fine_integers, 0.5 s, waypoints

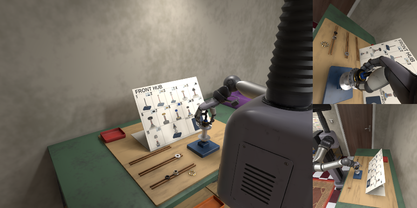R 396 -355 150, 0 0 -100, 77 64 0, 31, tips 13 16 104, 20 60 105, 5 61 105, -8 34 55. Base. Camera -14 343 549, 67 -65 -37, -70 -72 -1
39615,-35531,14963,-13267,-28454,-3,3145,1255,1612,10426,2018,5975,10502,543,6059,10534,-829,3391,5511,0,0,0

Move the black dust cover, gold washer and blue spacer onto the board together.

39636,-35579,16385,-13268,-28455,-4,1580,1262,2499,10337,1931,5570,10468,543,5653,10438,-828,3393,5102,10,-10,2
